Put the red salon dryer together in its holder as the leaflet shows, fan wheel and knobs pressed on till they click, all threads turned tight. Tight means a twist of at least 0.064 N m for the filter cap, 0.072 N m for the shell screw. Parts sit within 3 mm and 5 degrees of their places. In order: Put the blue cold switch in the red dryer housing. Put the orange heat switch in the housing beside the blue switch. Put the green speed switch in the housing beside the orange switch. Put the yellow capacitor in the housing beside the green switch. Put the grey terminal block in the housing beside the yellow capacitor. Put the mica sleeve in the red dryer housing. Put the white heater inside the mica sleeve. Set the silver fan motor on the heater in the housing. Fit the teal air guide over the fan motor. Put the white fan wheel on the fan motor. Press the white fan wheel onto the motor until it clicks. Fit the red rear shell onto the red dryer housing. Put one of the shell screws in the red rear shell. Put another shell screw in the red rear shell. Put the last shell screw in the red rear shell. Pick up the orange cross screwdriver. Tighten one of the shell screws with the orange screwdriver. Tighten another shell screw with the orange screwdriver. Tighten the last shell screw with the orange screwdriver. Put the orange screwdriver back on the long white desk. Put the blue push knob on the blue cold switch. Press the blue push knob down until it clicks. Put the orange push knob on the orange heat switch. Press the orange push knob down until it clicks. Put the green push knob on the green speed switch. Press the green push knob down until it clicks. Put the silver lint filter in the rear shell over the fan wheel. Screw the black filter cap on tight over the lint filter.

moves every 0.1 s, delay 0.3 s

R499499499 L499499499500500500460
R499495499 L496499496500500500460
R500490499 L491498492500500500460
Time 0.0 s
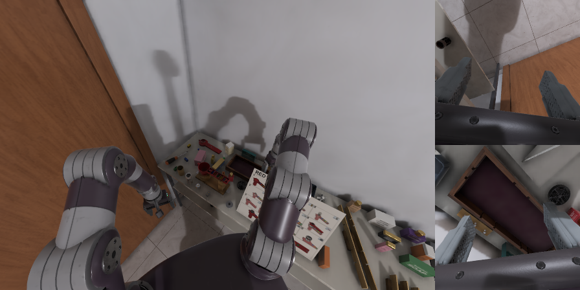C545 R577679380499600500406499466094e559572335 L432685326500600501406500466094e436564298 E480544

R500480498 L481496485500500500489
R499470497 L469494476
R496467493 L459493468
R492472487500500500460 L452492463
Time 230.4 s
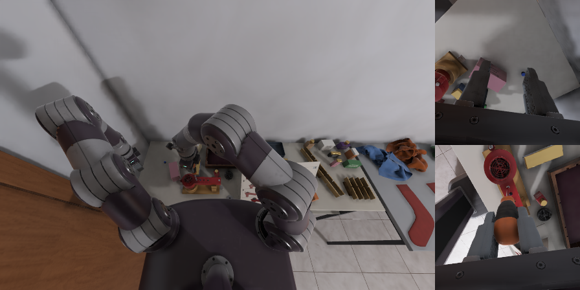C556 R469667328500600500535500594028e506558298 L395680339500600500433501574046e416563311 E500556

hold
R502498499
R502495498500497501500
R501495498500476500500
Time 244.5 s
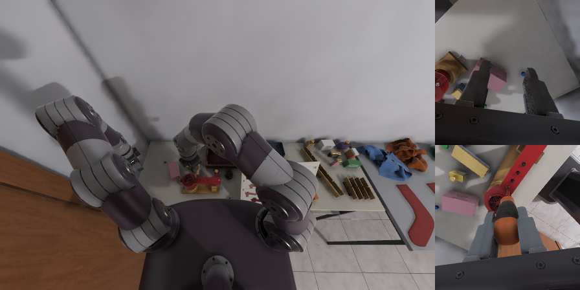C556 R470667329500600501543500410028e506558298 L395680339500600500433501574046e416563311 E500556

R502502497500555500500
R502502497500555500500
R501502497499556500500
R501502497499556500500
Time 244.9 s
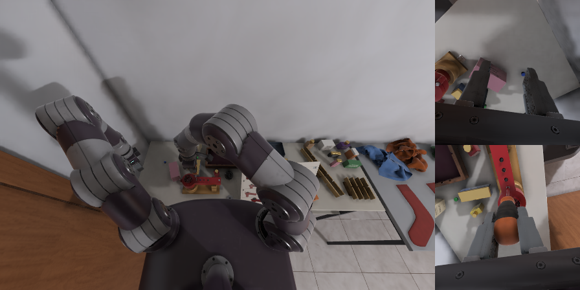C556 R471667328500600500472500404028e507558298 L395680339500600500433501574046e416563311 E500556

R501502497500555500500
R501502497500555500500
R500502497499556500500
R500503498499556500500
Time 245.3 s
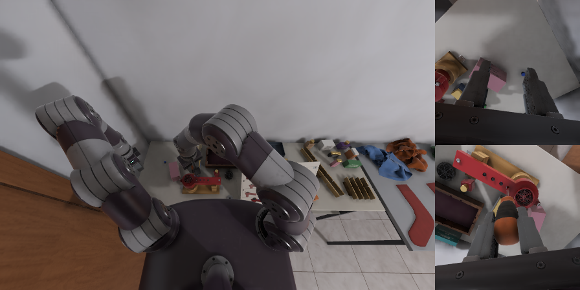C556 R470667327500600500410500456028e506558297 L395680339500600500433501574046e416563311 E500556

R500503498499555501500
R501503498500555501500
R500503498499555501500
R500503499499555501500
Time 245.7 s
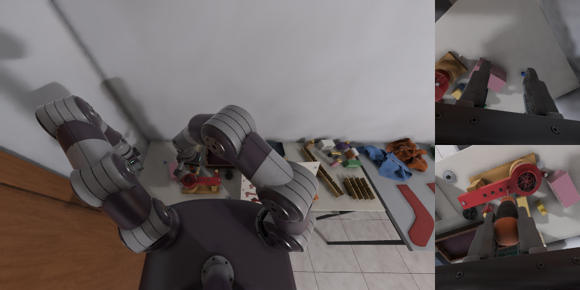C556 R470667327500600500408500538028e506559298 L395680339500600500433501574046e416563311 E500556

R500503499499555501500
R501503499499556501500
R501503499500554501500
R501503499500544501500
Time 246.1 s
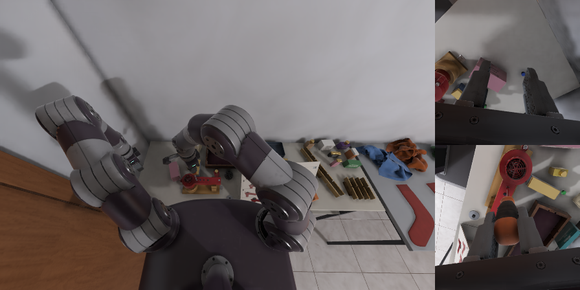C556 R469667328500600500465500594028e506559298 L395680339500600500433501574046e416563311 E500556

R501503499499532501500
R501503499499517501500
hold
R501503498500502500500
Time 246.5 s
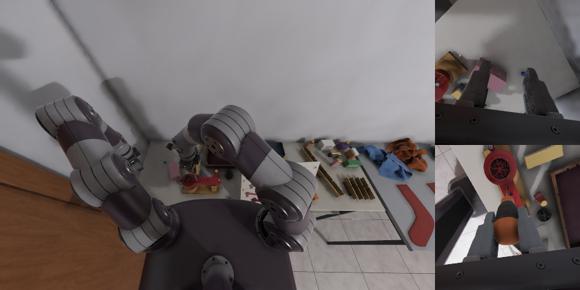C556 R469667328500600501535500594028e506559298 L395680339500600500433501574046e416563311 E500556

hold
hold
R501499499
R501496499499496501500
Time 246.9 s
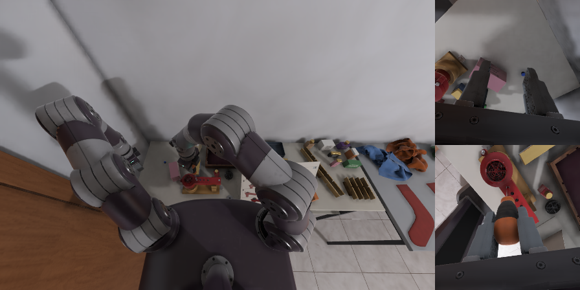C556 R469667328500600501544499590028e506559298 L395680339500600500433501574046e416563311 E500556

R501496498499476500500
R501497497500455500500
R501498496500446500500
R501499496500444500500
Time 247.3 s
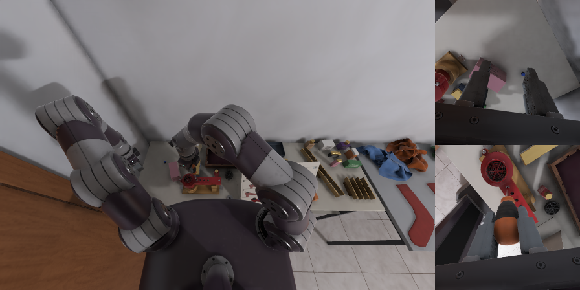C556 R469666328500600500529500596028e506558298 L395680339500600500433501574046e416563311 E500556

R502499497500443500500
R503499498500443500500
R503499498500443500500
R503499498500443500500
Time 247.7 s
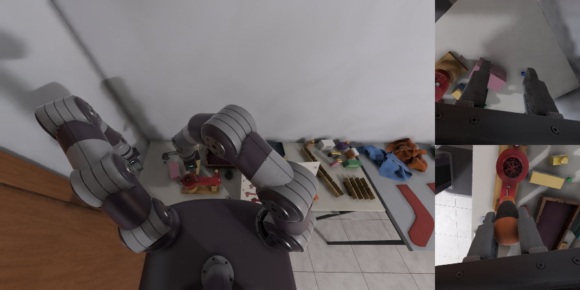C556 R469666327500600500438500579028e506558297 L395680339500600500433501574046e416563311 E500556

R503499498500443499500
R503499499500443499500
R503499500500443500500
R503499500500444500500
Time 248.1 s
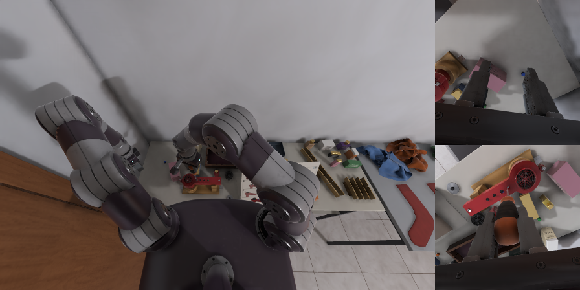C556 R470666327500600500401500514028e507558297 L395680339500600500433501574046e416563311 E500556

R503499500500444499500
R503499501500443499500
R502499501500443500500
R501499501500443500500
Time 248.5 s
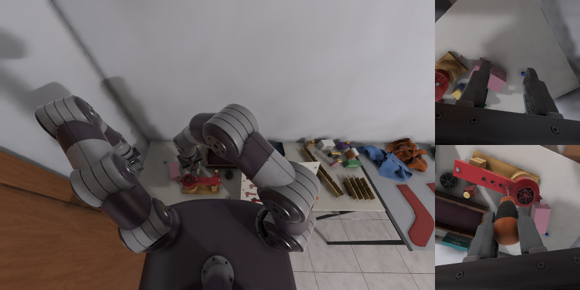C556 R471666327501600500425500434028e507558297 L395680339500600500433501574046e416563311 E500556

R501499501500443500500
R501499501500443500500
R500499501501444500500
R500499501501443500500
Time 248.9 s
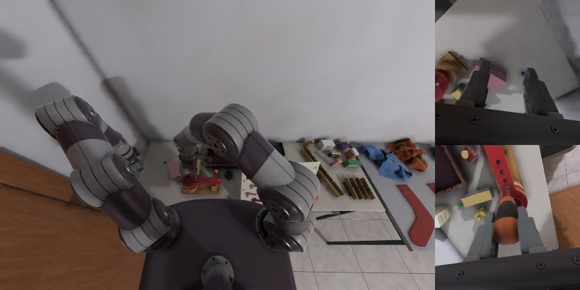C556 R471666328501600500504500400028e507558298 L395680339500600500433501574046e416563311 E500556

R500499500500443500500
R499500500500448500500
R500503500500468500500
R501505499500492500500
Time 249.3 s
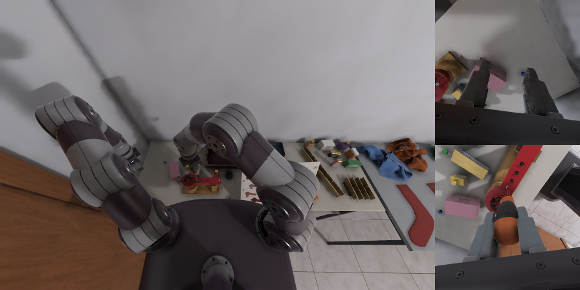C556 R471666329500600500579500439028e507558298 L395680339500600500433501574046e416563311 E500556

R502503498501520500500
R503503498501542500500
R504503498500551500500
R504503498500553500500
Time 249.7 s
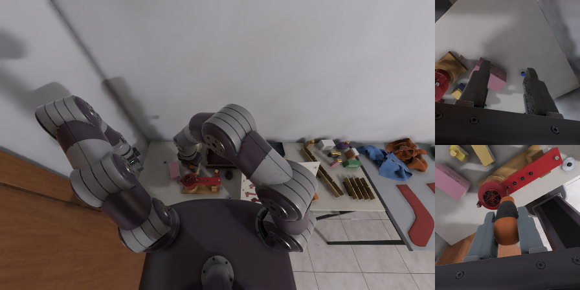C556 R470667329500600501587500451028e506559298 L395680339500600500433501574046e416563311 E500556

R503503497500553500500
R503503497500553500500
R503503497500553500500
R502503497500553500500
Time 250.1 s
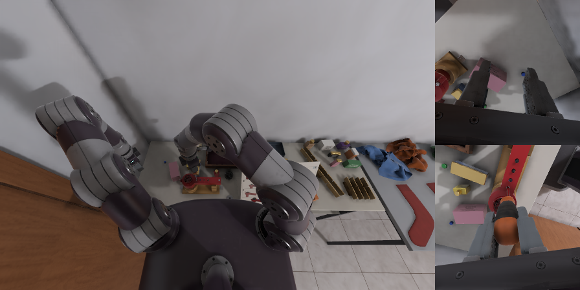C556 R471667329500600501527501404028e507558298 L395680339501600500433501574046e416563311 E500556

R502503497499553500500
R502503497499553500500
R501503496499553500500
R501503496499551500500
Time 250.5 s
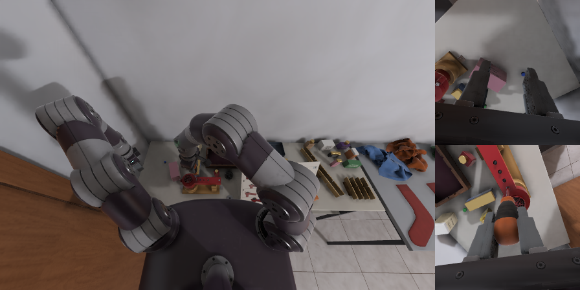C556 R471667328500600500443500418028e507558298 L395680339500600500433501574046e416563311 E500556

R501503497499542500500
R501503497499531500500
R501503497499518500500
hold
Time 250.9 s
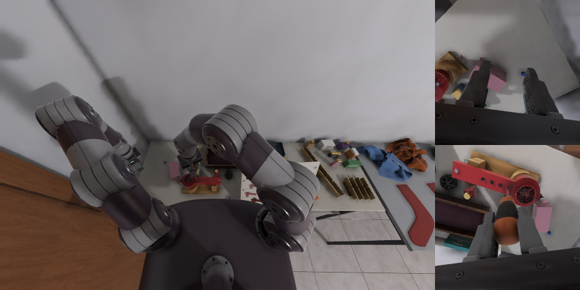C556 R470667327500600500406500467028e506558298 L395680339500600500433501574046e416563311 E500556

hold
R502502498499500500500
R502502498499498500500
R502502498499497499500
R502501497499497499500
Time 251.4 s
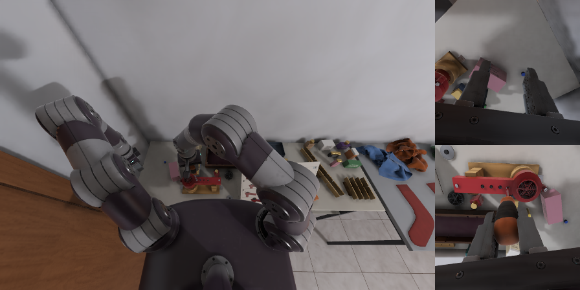C556 R470667327500600500402500480028e506558297 L395680339500600500433501574046e416563311 E500556

hold
hold
R502498498
R502495498
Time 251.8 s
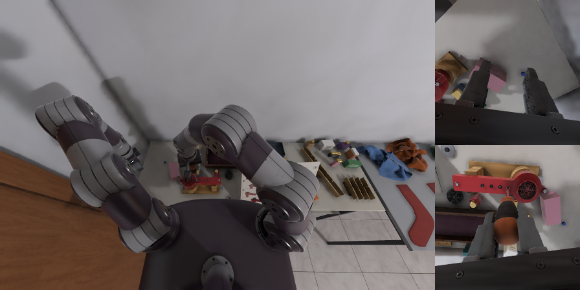C556 R470667327500600500403500476028e506558297 L395680339500600500433501574046e416563311 E500556

R502492498500500500500
R501491498
R500489499500499500500
R499487499500496500500
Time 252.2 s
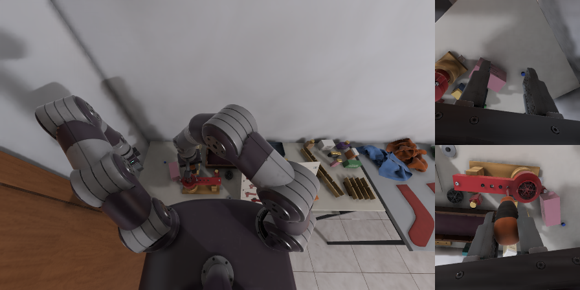C556 R471666327501600499403500476028e507557297 L395680339500600500433501574046e416563311 E500556

R495488500500484500500
R491491500500471500500
R486495500500458500500
R482498501500448500500
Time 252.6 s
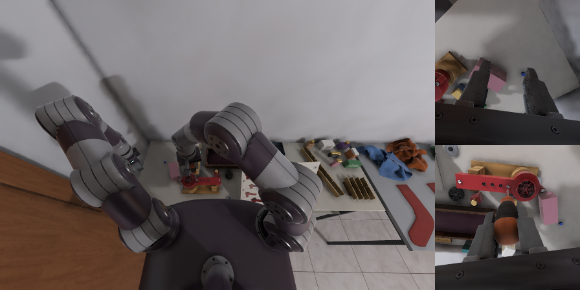C556 R469661327500600500407500464028e508555296 L395680339500600500433501574046e416563311 E500556

R480499502500445500500
R480499502500444500500
R480499501501443500500
R481499501501443500500
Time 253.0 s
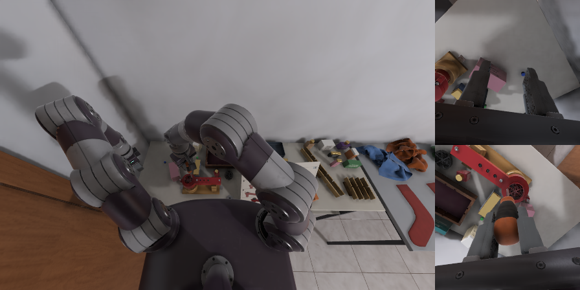C556 R463660328501600499445500416028e504558296 L395680339500600500433501574046e416563311 E500556

R481500501500444500500
R482501501500448500500
R485502500500456501500
R489505500500466501500
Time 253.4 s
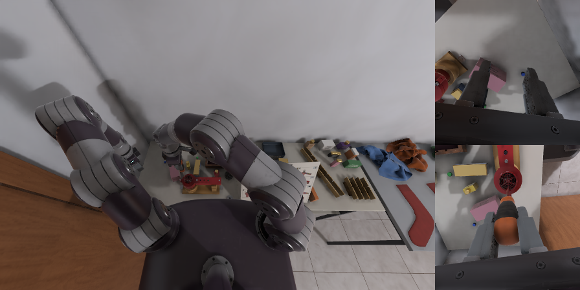C556 R453660329501600500528500404028e498562297 L395680339500600500433501574046e416563311 E500556

R494507500500479501500
R498507499500490500500
R501504499
hold
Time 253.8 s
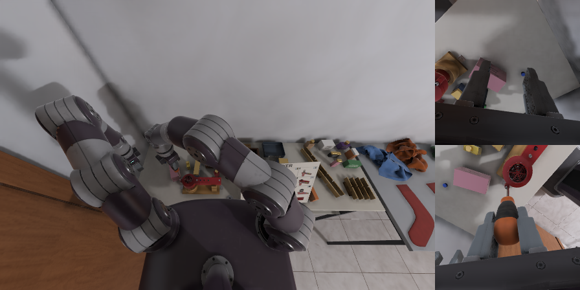C556 R447662329500600500578500438028e495566298 L395680339500600500433501574046e416563311 E500556

hold
hold
R501499498501500501500
hold
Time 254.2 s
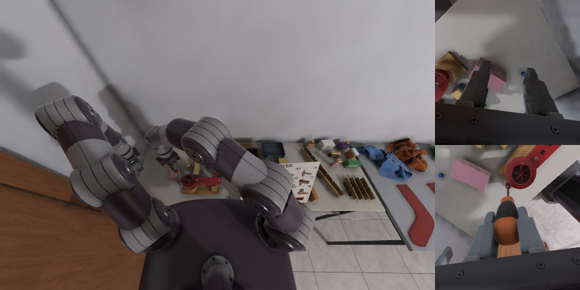C556 R447664329501600500581500442028e494567298 L395680339500600500433501574046e416563311 E500556

R502500498
R502501499
R501502499
R501503499
R501503499
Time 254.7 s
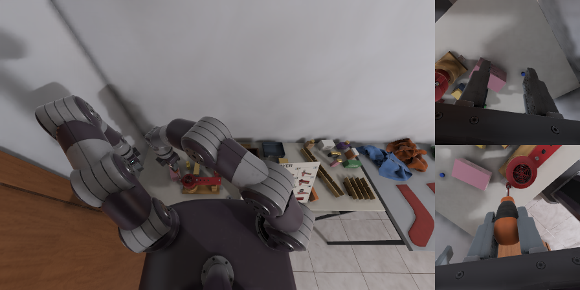C556 R447664329500600501581501442028e495567298 L395680339500600500433501574046e416563311 E500556

R501503499500502500500
R502502499500512500500
R502502499500525501500
R503502498501540500500
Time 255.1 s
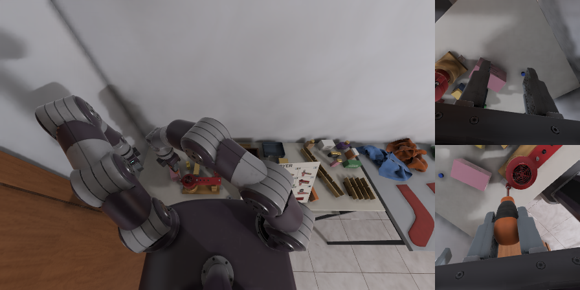C556 R447666329500600501581501441028e494568298 L395680339500600500433501574046e416563311 E500556

R503501497501552500500
R503500497500557500500
R502500497500557500500
R502500497500558500500
